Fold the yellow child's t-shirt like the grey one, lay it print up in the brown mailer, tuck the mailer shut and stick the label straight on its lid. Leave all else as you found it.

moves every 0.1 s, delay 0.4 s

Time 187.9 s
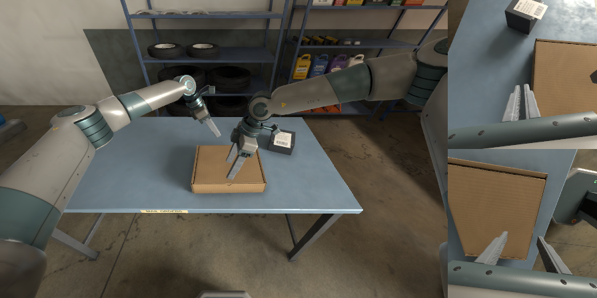C543 R504618351467594494502494400074e600523326 L491619406545589505527492404010e408560334 E500542

R515486501501501503500 L481486498494482504500
R517487502501500503496 L481487497494482504506
R518487503500500504500 L481487497494482504500
R520487503500500504496 L481488497493482504500
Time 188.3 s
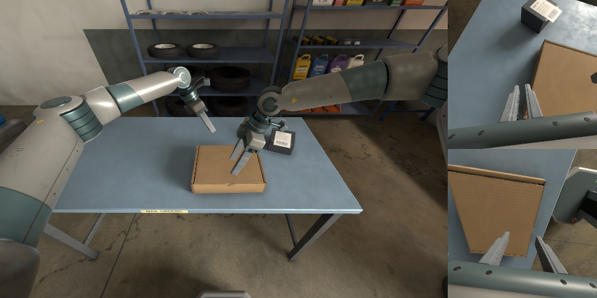C543 R508614351464593495502496400065e606523323 L484612406540591508545487412015e405553333 E500542

R521488503501500503500 L482488496493482504500
R521488504501500503496 L482488496493482504506
R522489504501501503500 L482489495494482504500e500486499
R523490505501501503496e520505486 L483491495494482504500
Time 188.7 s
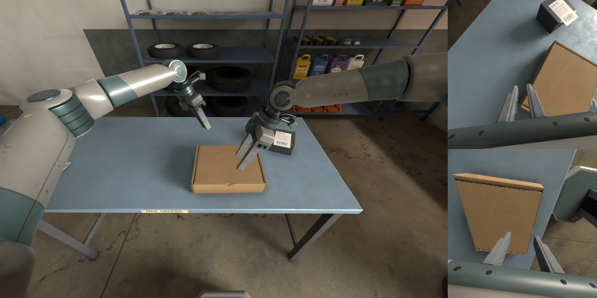C543 R513609352460592496501497400057e614523319 L478608406534593509563484424021e402549332 E500542

R524491504501501503500e519505486 L484491494494482503500
R525491505501500503497e519505486 L485492494494483503505
R526492505501500503500 L485492494494483503500
R525493505500500503496 L486494494494484504500
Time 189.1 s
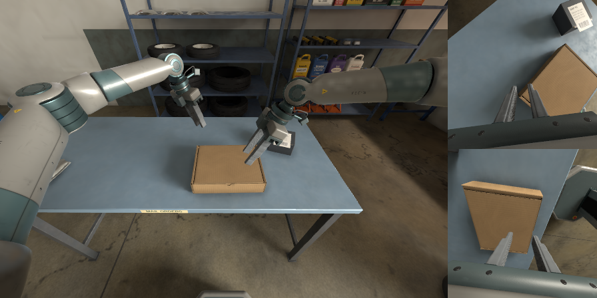C543 R520605354456590497501497400049e621525314 L472605405529596508579481441027e401545331 E500542

R526494505500500503500 L487495493494484504500
R526495505 L488495493495485503505
R525495505501501502500 L489495493495485503500
R525496504501501502494 L490496493495486503500
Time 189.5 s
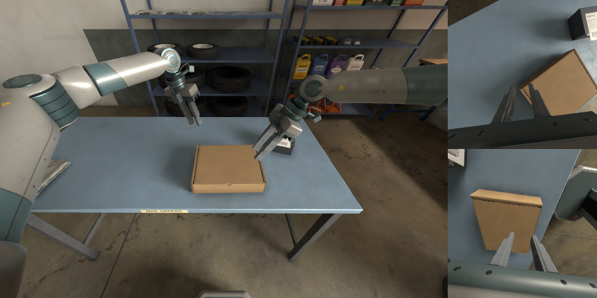C542 R528602356453588498501499400042e629526309 L467602403524597507589481460032e399540330 E500542

R524496504501501502500 L491497493495487503500
R523497505501500502500 L492498493495487503503
R522498505501500502500 L493498493496488502500
R519499504500500502500 L493499494497490502500
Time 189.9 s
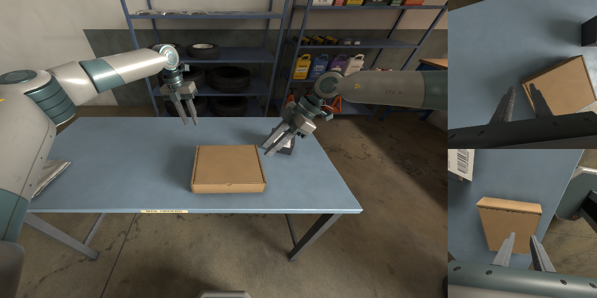C543 R538601358450587499500499400032e636530303 L462600401518598504596483480037e399538330 E500542

R513499502 L495499495498493501500
hold
hold
R500499499
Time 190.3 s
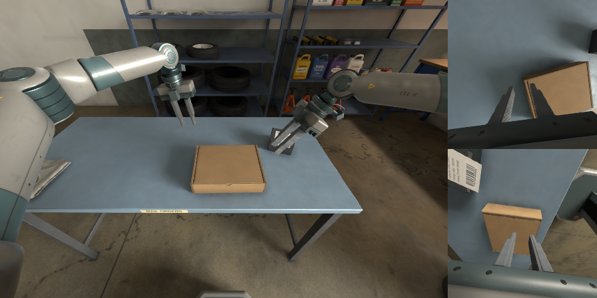C542 R545600360448586500500500400032e639533299 L460600399515599501599485494040e399537330 E500542

hold
L499499499
hold
hold
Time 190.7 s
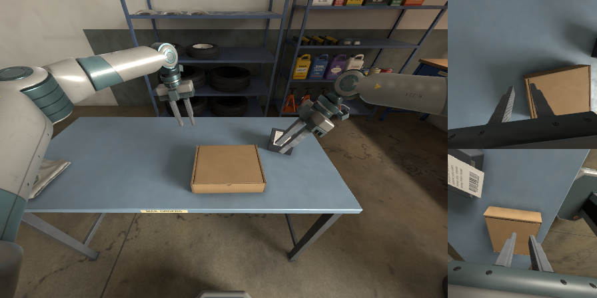C542 R549600361447585500500499400032e641534298 L459600399514599500599486500040e398537330 E500542

hold
L498499499
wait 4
R498499499e498498502
R495498500501501502500e498498502
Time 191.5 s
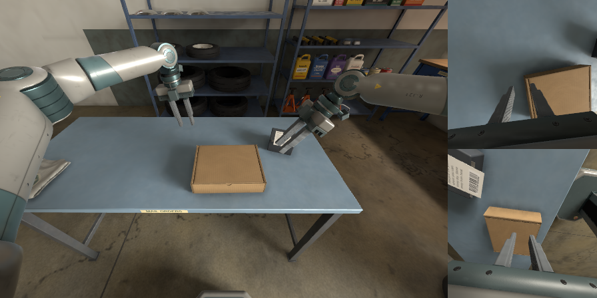C542 R549600361447585500500499400032e641534298 L459600399514599500599486500040e398537329 E500542

R491498501501502503500
R485498502500503505500
R480498503500504507500
R475497504500506510500
R471495506500507512500
R467494507500509514500
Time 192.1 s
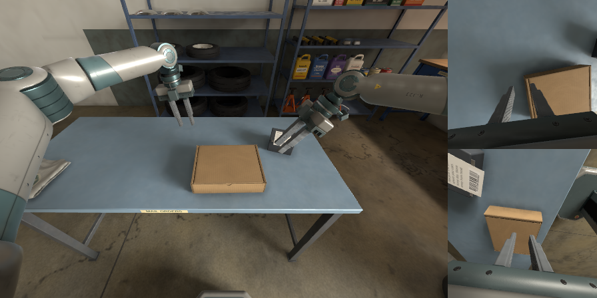C542 R548600361446584501499500400032e641533298 L458600399514599500599486500040e398537329 E500542

R464491508500510516500
R461489509499511518500e497514507
R461487511498513519500e497515507
R460484512497514521500e497517507
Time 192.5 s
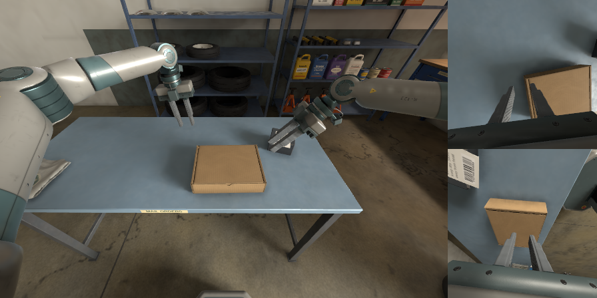C543 R540599363438578504493499400032e641536299 L458600399514599500599486500040e398537329 E500542

R461482513497516523500e496518507
R464480515496517524500e496521507
R468477517495518525500
R472476518493519526500
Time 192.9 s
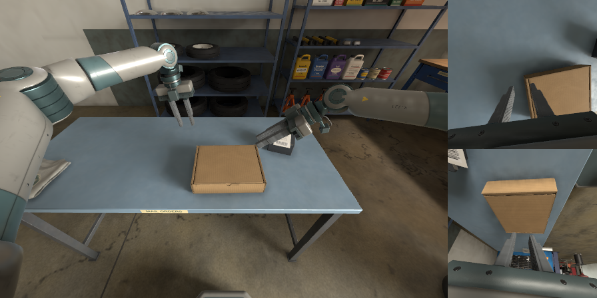C542 R528597366425565511481495402032e640540301 L459600399514599500599486500040e398537330 E500542

R477475520492521528500
R483476522491522528500
R490477523490523529500
R498479524489523529500
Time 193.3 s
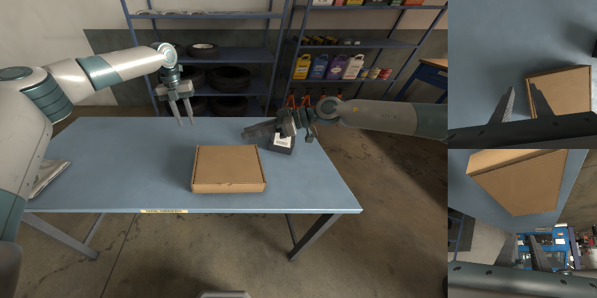C543 R515590371414545524466484407032e639545302 L458600399514599500599486500040e398537329 E500542

R506483525488524529500
R513486525488525528500
R520491524487525528500e495529502
R526497522487525527500
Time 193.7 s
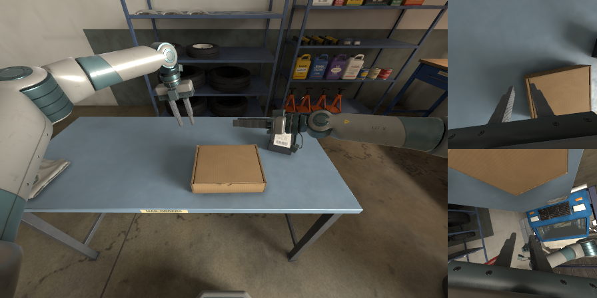C542 R509582379412520542453461421032e638553304 L459600399514599500599486500040e398537329 E500542

R532502520487526527500
R536507516487526525500
R541513513487526524500e495527499
R543517509487525523500e495523499
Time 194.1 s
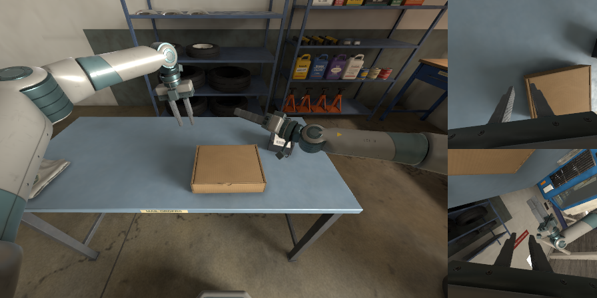C543 R512578387423501564451435442032e638562304 L459600399514599500599486500040e398537329 E500542

R545521505488525521500
R545524501488525520500
R545526498489524518500
R544528494489523516500e496521497
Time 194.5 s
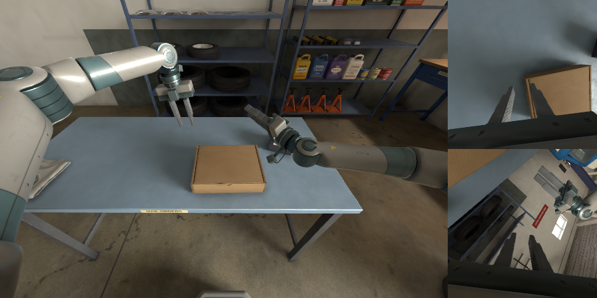C542 R524580394447493584460414468032e637571303 L459600399514599500599486500040e398537329 E500542

R542528491490522514500e497518497
R539527487491520513500e496516497
R536525486492519511500
R532524485493517510500
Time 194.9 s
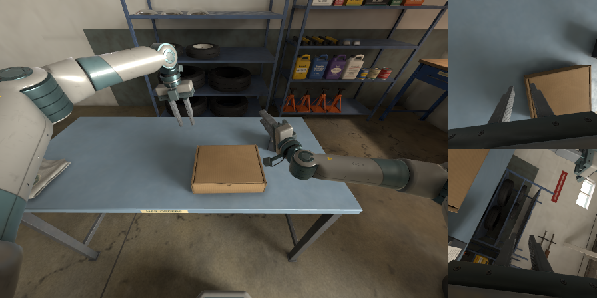C542 R539588395474497596476403490032e636579302 L459600399514599500599486500040e398537330 E500542

R528521485494516508500
R525519485495514506500
R521515486495511505500
R517512488496509504500
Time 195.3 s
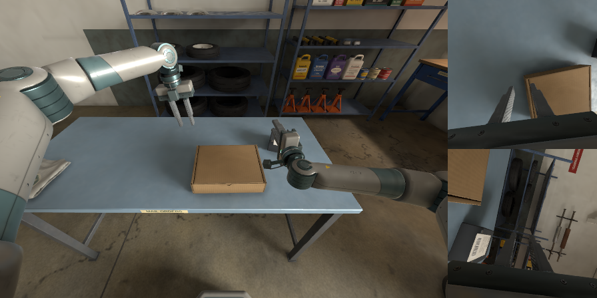C542 R553597392497505600491401505032e636585300 L459600399514599500599486500040e398537330 E500542

R512508491497507503500
R508506493498505502500
hold
hold
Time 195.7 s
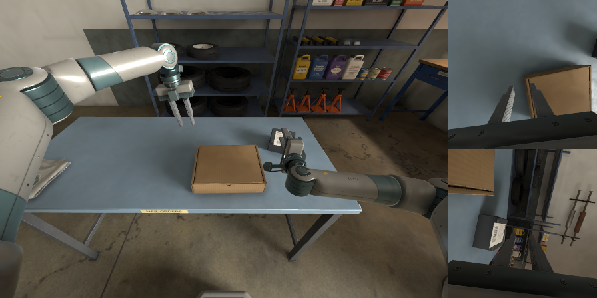C542 R561604387512512598501401512032e635589299 L459600399514599500599486500040e398537330 E500542

hold
hold
R499503499501500500497
R498507499501500500496e497502502
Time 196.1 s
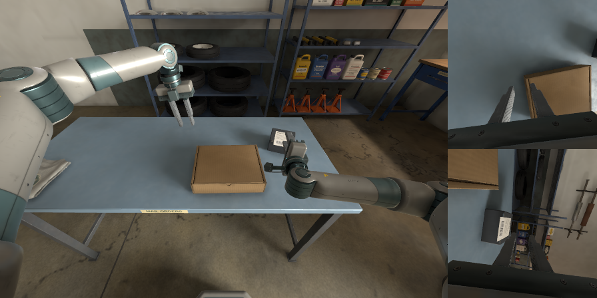C542 R565607385518516597505401515032e635591298 L459600399514599500599486500040e398537330 E500542

R498512500
R498513500500500500500
R498515501
R497515501500500500497
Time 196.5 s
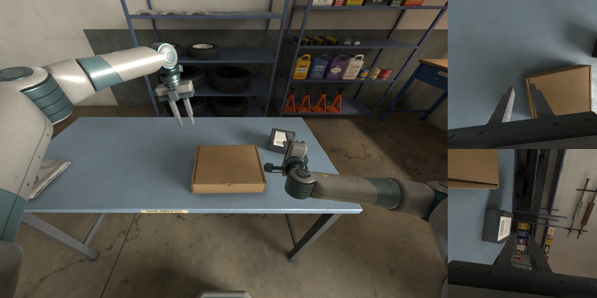C542 R565608385518515597505401515028e635591298 L459600399514599500599486500040e398537330 E500542

R498516502
R498516503500500500500
R499516503
R499516504
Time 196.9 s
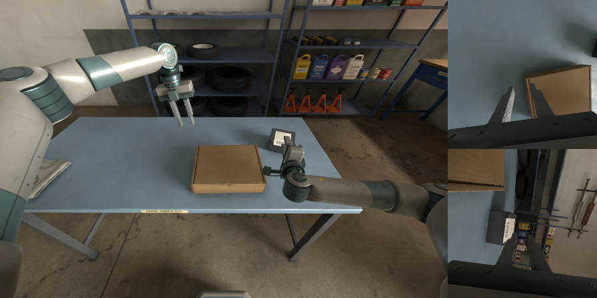C542 R565613385519515597505401515025e634593298 L459600399514599500599486500040e398537330 E500542

R500515504
R501515506500500500497
R502515508
R503514510
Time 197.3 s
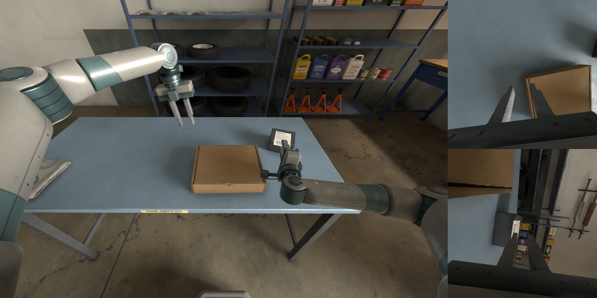C542 R564618387519515597505401515025e632596298 L459600399514599500599486500040e398537330 E500542

R504510511e498499503
R504506511
R504502512
R504502512
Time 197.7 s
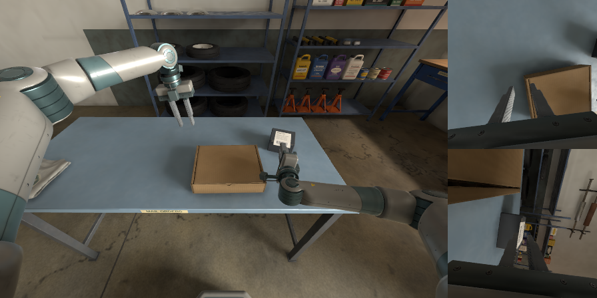C542 R565624390519515597505401515022e631599297 L459600399514599500599486500040e398537330 E500542

R504500512
R504500511
hold
R501499503
